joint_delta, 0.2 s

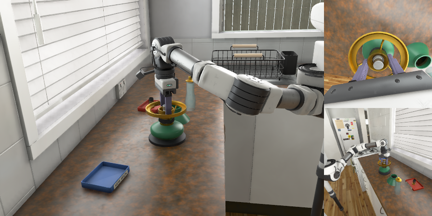R joints -50 104 76 97 74 101 105, 740 -3 115, 0 0 -100, 41 -91 0, 54. Torso joints 581. Base. Camera 573 1006 513, 16 -92 -36, -99 -16 -4

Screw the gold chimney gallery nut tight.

R500501503498495498772487 B500500500
